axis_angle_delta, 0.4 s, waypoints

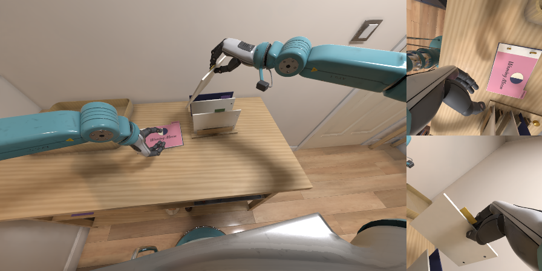R 592 -146 329, 53 43 -73, 45 59 67, 0, tips 15 39 124, 21 53 125, 5 54 125. L 479 83 145, 67 -56 -48, 49 -15 86, 33, tips 15 -23 124, 21 -71 125, 4 -71 125. Base. Head -11 52. Camera 145 -15 547, 61 -12 -79, -20 -98 0

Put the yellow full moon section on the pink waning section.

right position: -1.0 -0.3 -0.1; rotation: 0.67 -0.38 0.64 4.9; thumb: 0.2 2.0 -0.8; index: -0.1 -1.2 -0.6; middle: 0.0 -0.7 -0.3
left position: -0.3 -0.3 0.9; rotation: -0.11 -0.20 -0.97 3.9; gripper: 3.3; thumb: 0.0 0.0 0.0; index: 0.0 0.0 0.0; middle: 0.0 0.0 0.0
base: 0.0 0.1 0.0
